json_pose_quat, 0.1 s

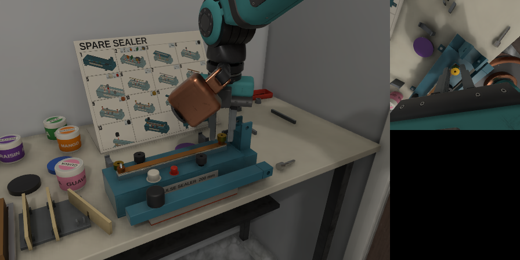R 563 107 87, 0 0 -100, -41 -91 0, 25. Camera 33 313 379, 86 -24 -45, -27 -96 0
{"arm": {"position": [0.563, 0.107, 0.087], "rotation": [0.000, 0.977, -0.212, 0.001], "gripper": 0.025}}

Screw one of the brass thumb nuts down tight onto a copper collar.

{"arm": {"rotation": [0.000, 0.999, -0.048, 0.001], "gripper": 0.000}}
